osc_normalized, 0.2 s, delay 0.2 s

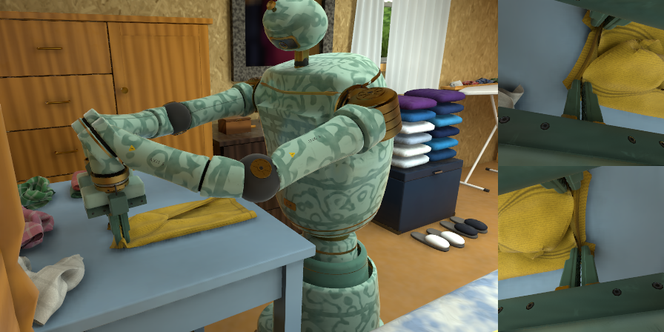R 641 -11 839, -8 8 -99, 100 1 -8, 4. L 645 80 839, -6 -8 -99, -100 0 6, 5. Base. Camera 754 806 1204, -47 -83 -30, -87 50 -1

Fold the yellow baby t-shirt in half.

[-0.074, -0.003, 0.106, 0.001, -0.020, 0.000, 1.00, -0.073, -0.004, 0.106, 0.005, -0.019, 0.001, 1.00, 0.000, 0.000, 0.000]
